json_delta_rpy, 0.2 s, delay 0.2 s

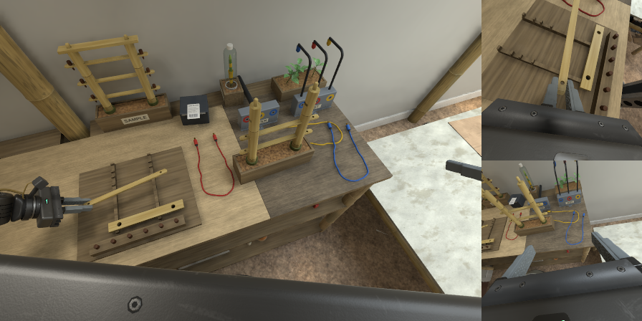R 423 -452 398, 69 37 -61, 48 -88 0, 110. L 360 516 98, 39 -58 -72, -83 -56 0, 16. Base. Head 5 57. Camera 120 6 795, 54 4 -84, 8 -100 0

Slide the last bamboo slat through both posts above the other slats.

{"left": {"position": {"x": 11.2, "y": -28.2, "z": 26.5}, "rotation": {"roll": -2.3, "pitch": 1.2, "yaw": 0.3}, "grip": 0.00}}
